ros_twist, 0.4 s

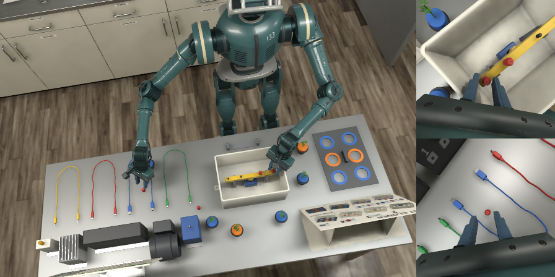R 494 -604 79, 28 -24 -93, -64 -77 1, 34. L 555 3 121, 19 -26 -95, -80 -61 1, 27. Base. Camera 1084 -251 1617, -44 -1 -90, 15 98 -8

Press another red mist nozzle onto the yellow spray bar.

right_twist: {linear: {x: 0.012, y: -0.019, z: -0.086}, angular: {x: 0.00, y: 0.00, z: -0.02}}
right_gripper: {position: 0.034}
left_twist: {linear: {x: -0.012, y: 0.026, z: 0.121}, angular: {x: 0.00, y: 0.00, z: 0.10}}
left_gripper: {position: 0.027}
cmd_vel: {linear: {x: 0.000, y: 0.000}, angular: {z: 0.000}}
